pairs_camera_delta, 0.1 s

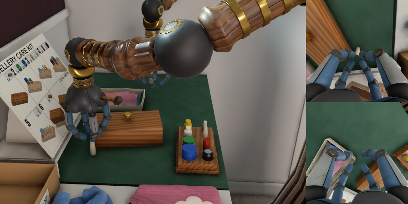R 1 -86 1355, 1 90 44, -14 44 -89, 43, tips 0 -31 179, 30 0 179, 0 31 179, -31 0 179. L -203 101 1091, 1 86 52, 43 46 -77, 25, tips 0 22 178, 22 0 179, 1 -23 179, -23 1 179. Base. Camera 652, -1 -90 -44

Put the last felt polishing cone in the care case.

R: position x=+0 y=+0 z=+0 grip=+1 index index_x=+0 index_y=+0 index_z=+0 middle middle_x=+0 middle_y=+1 middle_z=+0 ring ring_x=+0 ring_y=+0 ring_z=+0 | L: position x=+1 y=+5 z=+2 rotation rx=-0.3 ry=+0.3 rz=+0.6 grip=+1 thumb thumb_x=+0 thumb_y=+0 thumb_z=+0 index index_x=+0 index_y=+0 index_z=+0 middle middle_x=+0 middle_y=+0 middle_z=+0 ring ring_x=+0 ring_y=+0 ring_z=+0 | base forward=+0 left=+0 turn_left=+0.0
